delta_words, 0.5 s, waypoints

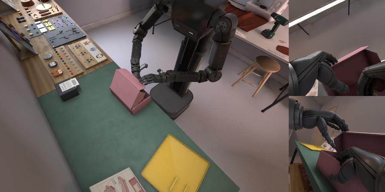R 2 792 609, 33 70 -63, -24 -59 -77, 34, tips 13 16 104, 18 60 105, 3 64 105, -10 63 102, -23 66 92. L 15 696 579, -85 42 -31, 33 89 30, 71, tips 12 2 105, 18 -80 105, 4 -82 105, -11 -84 102, -23 -80 90. Base. Camera 1629, 3 83 56, 100 -4 0

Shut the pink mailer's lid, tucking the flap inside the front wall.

R left 23 up 5 away 4 tipnear 1 cw 8 tipleft 3 open 1t500500500i499502501m500500500l500500500 L left 11 up 51 away 18 tipaway 15 cw 2 tipright 6 close 1t500500500i500500500m499502500r500504500l500500500
